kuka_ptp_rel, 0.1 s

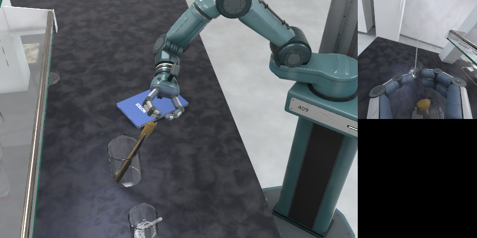R joints 70 -17 39 102 82 74 -74, 495 -294 1102, 80 51 -31, 59 -70 39, 12, tips 0 -14 109, 10 13 109, -10 13 109. Torso joints 749. Camera 1135 212 1818, -61 -44 -66, -58 82 0

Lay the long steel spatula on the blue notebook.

PTP_REL {A1 1.26, A2 1.15, A3 4.33, A4 -3.73, A5 -1.17, A6 2.77, A7 -3.46}
GRIP(12.6)
